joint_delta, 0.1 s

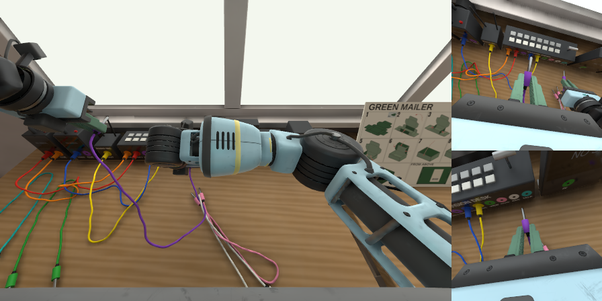R joints 107 -6 -87 86 51 -94 90, 511 119 111, 51 0 -86, 0 -100 0, 13. L joints 148 68 -101 124 86 -83 57, 484 310 282, 49 0 -87, 0 -100 0, 13. Torso joints 416. Base. Head 0 46. Camera 190 -1 504, 70 0 -72, 0 -100 0

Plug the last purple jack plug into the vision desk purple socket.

R500498500496500501499487 L499501500498500501497487 B500526500
